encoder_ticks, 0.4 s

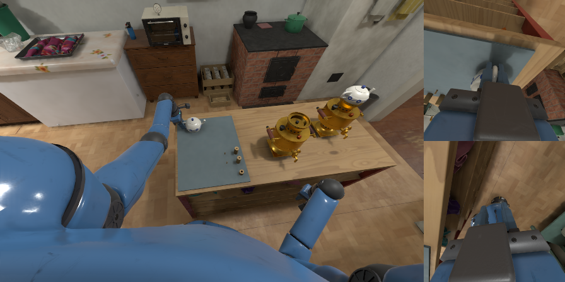R joints 26 -5 112 0 -103 5, 385 -364 14, 7 -3 -100, -52 -85 -1, 32. L joints 19 45 41 15 -85 92, 668 353 38, 10 -24 -96, 93 37 0, 13. Torso joints 678. Base. Head 14 56. Camera 100 18 792, 55 14 -83, 25 -97 0
2344,1995,3323,2047,876,2109,32,2261,2562,2513,2222,1076,3097,13,678,0,0,2048,2212,2681

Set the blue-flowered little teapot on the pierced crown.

2344,1996,3322,2047,876,2109,32,2207,2568,2599,2212,954,3144,0,678,0,0,2048,2211,2681
